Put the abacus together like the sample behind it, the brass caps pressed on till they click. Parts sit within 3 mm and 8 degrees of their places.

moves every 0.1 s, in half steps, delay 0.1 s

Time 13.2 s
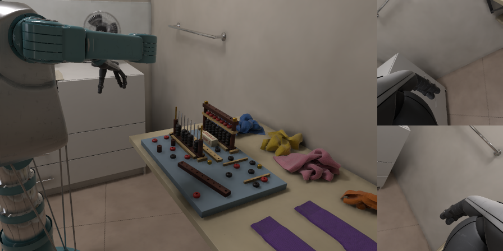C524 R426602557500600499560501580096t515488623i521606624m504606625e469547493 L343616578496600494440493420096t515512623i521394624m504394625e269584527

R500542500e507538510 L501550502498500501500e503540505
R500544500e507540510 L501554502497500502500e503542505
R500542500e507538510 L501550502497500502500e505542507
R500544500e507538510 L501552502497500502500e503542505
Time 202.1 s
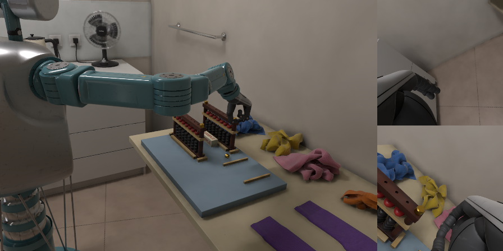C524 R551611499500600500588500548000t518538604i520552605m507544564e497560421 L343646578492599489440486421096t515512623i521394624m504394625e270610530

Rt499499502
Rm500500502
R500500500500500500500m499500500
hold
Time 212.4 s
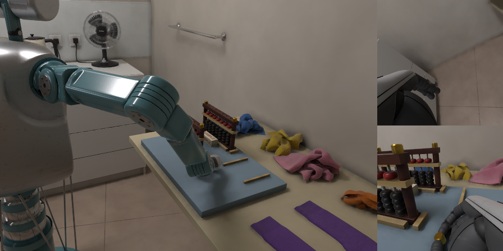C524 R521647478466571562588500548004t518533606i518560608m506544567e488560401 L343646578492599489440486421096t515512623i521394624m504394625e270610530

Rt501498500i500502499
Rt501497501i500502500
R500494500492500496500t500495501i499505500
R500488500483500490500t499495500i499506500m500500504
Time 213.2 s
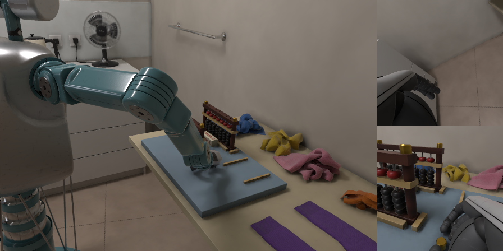C524 R522645478472580553588499548014t517526606i517568608m506544571e487555401 L343646578492599489440486421096t515512623i521394624m504394625e270610530

R494492499487498495500m500500501e498484501 Le502500499
R496492498485498493500m500500501e509462520
R498496501484500492500e515454536
R500498500483502490500
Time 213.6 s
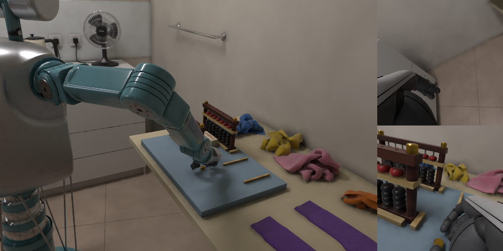C524 R522644477475586545587500549014t517526606i517568608m506543574e486552401 L343646578492599489440486421096t515512623i521394624m504394625e270610530

R500500500479502488500
R501496502474500487500
R500494503470500485500
R497498502466500483500
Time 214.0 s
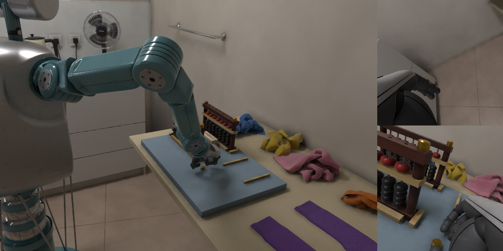C524 R522643477483593531588500548014t517526606i517568608m506543574e490539415 L343646578492599489440486421096t515512623i521394624m504394625e270609530

R497500502466500483500
R497500502466500483500
R498500501471500484500e481474633
R498500501483498490500
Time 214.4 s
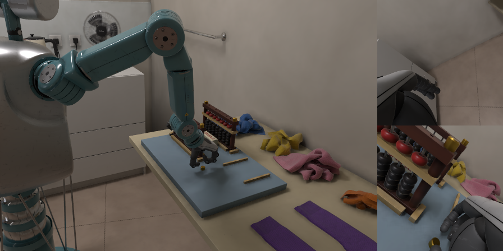C524 R522643476496600507588500548014t517526606i517568608m506543574e491527444 L343646578492599489440486421096t515512623i521394624m504394625e270609530

hold
hold
hold
R503500500500488500500
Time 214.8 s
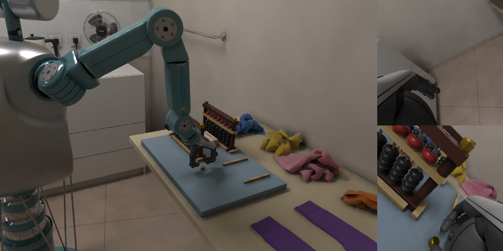C524 R522643476500600500587500548014t517526606i517568608m506543574e489526455 L343646578492599489440486421096t515512623i521394624m504394625e270610530

R503500500500474500500
R502500499500466500500
R500500500500466500500
R501498502500466500500
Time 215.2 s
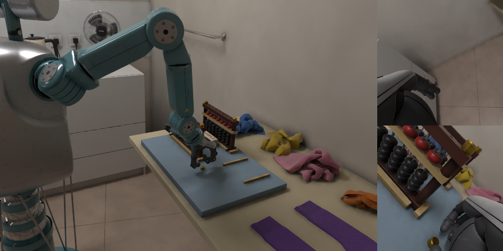C524 R522643476500600500579500561014t517526606i517568608m506543574e490526448 L343646578492599489440486421096t515512623i521394624m504394625e270610530

R501500502501466502500
R502500499501466502500
R502500499500466500500
R500504500500466500500
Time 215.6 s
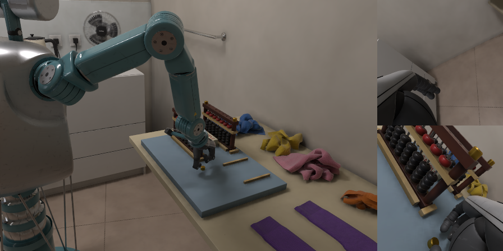C524 R523643476500600500561500579014t517526606i517568608m506543574e491530434 L343646578492599489440486421096t515512623i521394624m504394625e270610530

R502510499500468500500
R503512498500468500500
R503514498500468500500
R500518503500476500500
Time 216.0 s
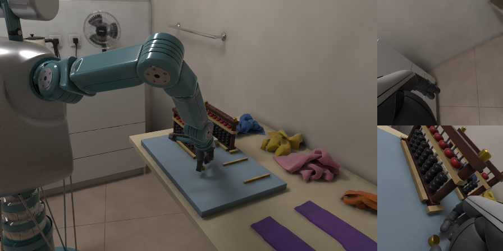C524 R523644476500600500540500591014t517526606i517568608m506543574e490543412 L343646578492599488440486421096t515512623i521394624m504394625e270610530

R496518505500484500500
hold
hold
hold
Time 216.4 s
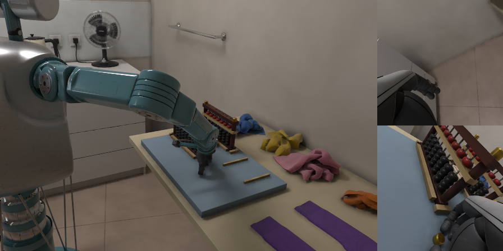C524 R523648477500600500528500596014t517526606i517568608m506543574e489557404 L343646578492599489440486421096t515512623i521394624m504394625e270610530

hold
Rt500503500i500497500
Rt500505500i500495500
hold
Ri500495500
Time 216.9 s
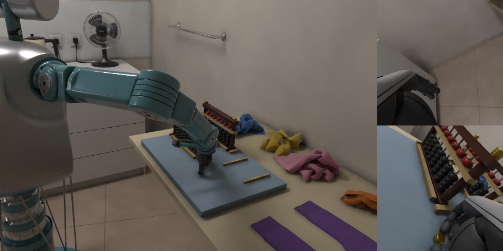C524 R523647476500600500528500596010t517529606i517565608m506543574e489556404 L343646578492599489440486421096t515512623i521394624m504394625e270610530

Ri500495500
Rt500501500i500495500
Rt500502500i500495500
Rt500499500i500499500
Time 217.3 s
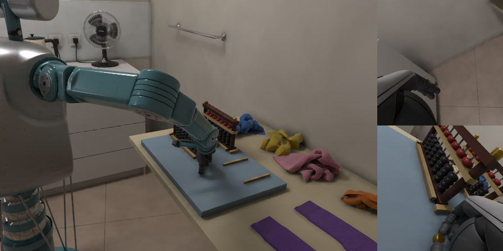C524 R523647476500600500528500596005t517531606i518560608m506543574e489556404 L343646578492599489440486421096t515512623i521394624m504394625e270610530

Rt500501499i500498498m500500499
Rt501504498i501496497m500500497
R500498500t501505498
R500484500m500500497
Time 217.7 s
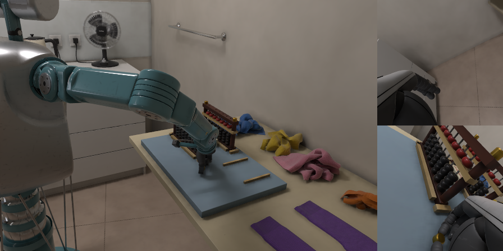C524 R523647476500600500528500596004t518532606i518559607m507544572e489556404 L343646578492599489440486421096t515512623i521394624m504394625e270610530

R500462500t500505498i501494498m500500497
R500432500m500500497
R500408500m500500497
R498396501500504500500m500500497
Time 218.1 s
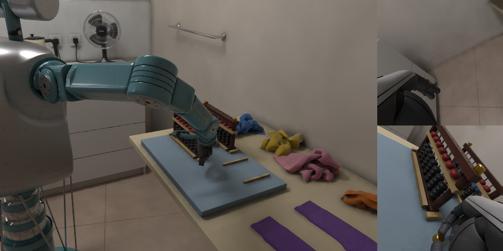C524 R523637476500600500528500596003t518533606i518559608m507544569e488549404 L343646578492599489440486421096t515512623i521394624m504394625e270610530

R496392505501510502500
R493392517501518502500m500500497e468408518
R489398532500524500500e467392543
R478414555498528501500e465384579
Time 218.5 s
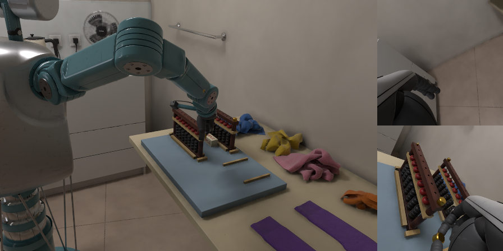C524 R522614479500600500538500593003t518533606i518559608m507544565e481532404 L343646578492599489440486421096t515512623i521394624m504394625e270610530

R471434570500528500500m500501498e463390604
R472464561500520500500e470420597
R480486544501514502500e482454572
R488496531501510502500e488472555
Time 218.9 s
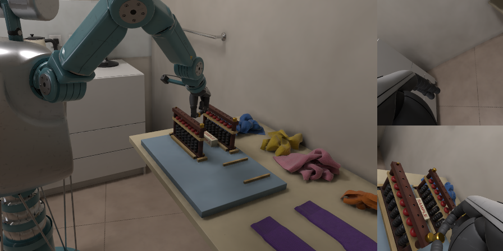C524 R517603491500600499553500585003t518533606i518559608m507545563e474510423 L343646579492599489440486421096t515512623i521394624m504394625e270610530

R489498530500510500500e490480544
R488496531500510500500e493488532
R485496530501510502500e499496520
R483498534501512502500e504500517
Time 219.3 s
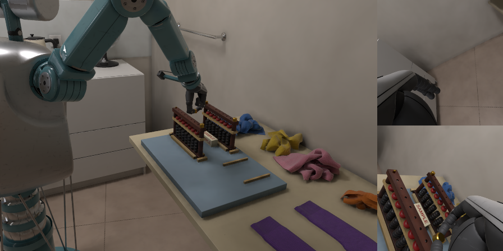C524 R514602497500600499559501581003t518533606i518559608m507545563e472505433 L343646578492599489440486421096t515512623i521394624m504394625e270610530

R480504548502516499500e519514513
R477506561502520499500e534530510
R475508569502524499500e543538516
R469510581500528500500e544542542
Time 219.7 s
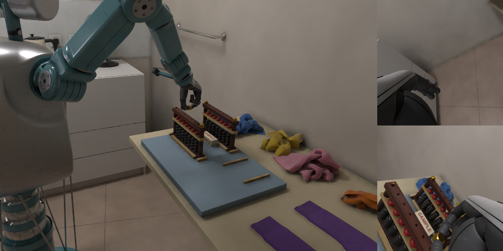C524 R509603508500600500568500573003t518533606i518559608m507545563e475508436 L343646578492599489440486421096t515512623i521394624m504394625e270610530

R463514593502530499500e540544570
R459518598502528499500e532544587
R459516595502526499500e523544591
R464514581501522502500e518546581
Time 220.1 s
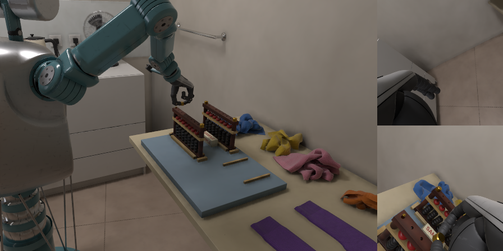C524 R501606528501600500582500557003t518533606i518559608m507545563e483517450 L343646578492599489440486421096t515512623i521394624m504394625e270610530

R472514564501516502500e516544557
R483512542503508500500e515540536
R489510522502504499500e511528519
Re506514505
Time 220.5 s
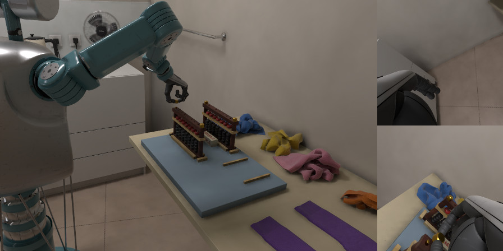C524 R496609539500600500587500549003t518533606i518559608m507545563e487526463 L343646578492599489440486421096t515512623i521394624m504394625e270610530

R500502503
hold
hold
R500506500499500496500
R502514499500500493500e505512507
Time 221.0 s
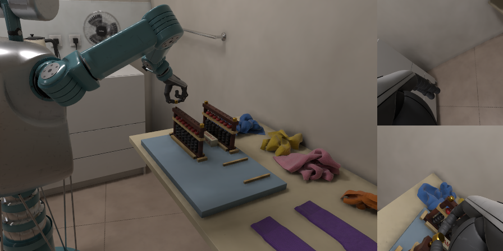C524 R496610540501600500588499548003t518533606i518559608m507545563e487527465 L343646578492599489440486421096t515512623i521394624m504394625e270610530

R502518499499500491500e509520506
R502518499500500493500e509522506
R500516500501500494500e508518504
R500514500e508518501
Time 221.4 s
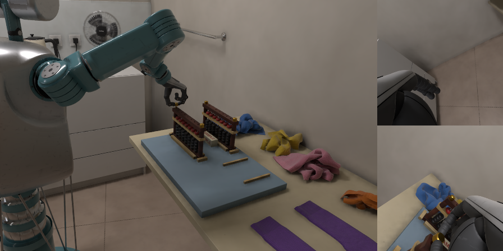C524 R496613540506600500587494548003t518533606i518559608m507545563e489532466 L343646578492599489440486421096t515512623i521394624m504394625e270610530

hold
hold
hold
Rt500502499i501496498
R500498500t500500499i500499500e505508497
